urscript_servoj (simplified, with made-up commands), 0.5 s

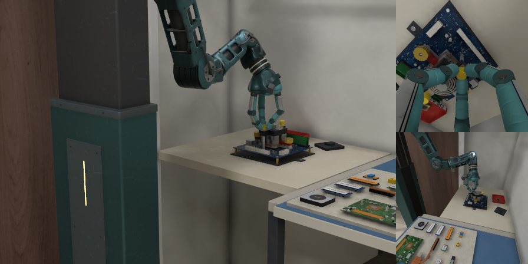R joints -10 16 92 -40 -100 -106, 483 -2 99, 0 0 -100, -28 96 0, 10, tips 0 -14 152, 11 7 152, -12 7 152. Torso joints 768. Base. Camera -990 -1037 496, 73 64 -23, 66 -75 -1
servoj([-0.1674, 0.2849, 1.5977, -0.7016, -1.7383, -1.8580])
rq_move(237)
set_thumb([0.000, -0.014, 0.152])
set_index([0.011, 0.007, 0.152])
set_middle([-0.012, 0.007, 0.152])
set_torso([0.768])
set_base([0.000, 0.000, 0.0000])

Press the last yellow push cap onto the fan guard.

servoj([-0.1675, 0.2933, 1.6489, -0.7089, -1.7837, -1.8972])
rq_move(227)
set_thumb([0.000, -0.017, 0.152])
set_index([0.013, 0.008, 0.152])
set_middle([-0.014, 0.008, 0.152])
